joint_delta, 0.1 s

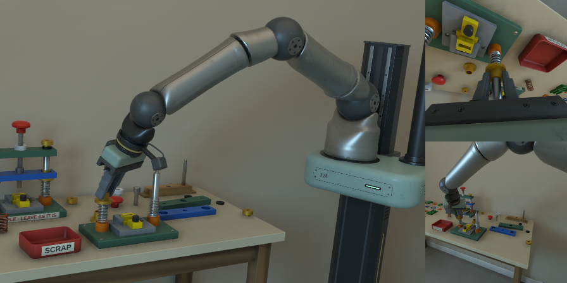R joints 8 62 -19 65 -10 44 73, 690 -293 907, 7 -43 -90, 99 16 0, 22. Torso joints 579. Base. Camera 1640 654 1304, -80 -56 -19, -59 80 9

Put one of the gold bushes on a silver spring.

R500500500500500500500521
